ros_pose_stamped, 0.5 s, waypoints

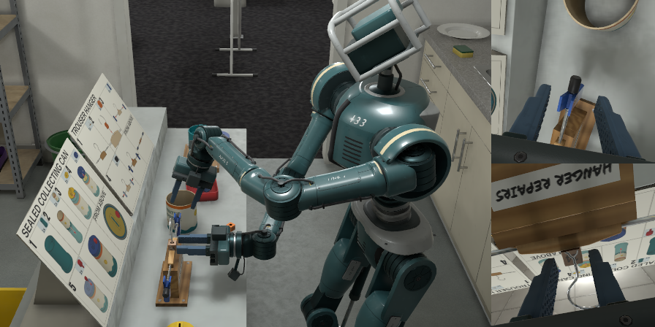R 572 59 133, 97 -25 0, 25 97 0, 34. L 540 -97 162, 33 -9 -94, -91 24 -34, 48. Base. Camera 744 1344 1104, -22 -84 -49, -97 25 1
right_pose: {position: {x: 0.5719, y: 0.0588, z: 0.1329}, orientation: {x: 0.091, y: 0.702, z: -0.090, w: 0.701}}
right_gripper: {position: 0.0336}
left_pose: {position: {x: 0.5405, y: -0.0972, z: 0.1622}, orientation: {x: -0.602, y: 0.779, z: -0.140, w: 0.105}}
left_gripper: {position: 0.0475}
base: {forward: 0.0000, left: 0.0000, turn_left: 0.000}

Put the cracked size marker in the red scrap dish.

right_pose: {position: {x: 0.5851, y: 0.0559, z: 0.1326}, orientation: {x: 0.086, y: 0.704, z: -0.090, w: 0.699}}
left_pose: {position: {x: 0.5415, y: -0.0973, z: 0.2138}, orientation: {x: -0.603, y: 0.779, z: -0.138, w: 0.105}}
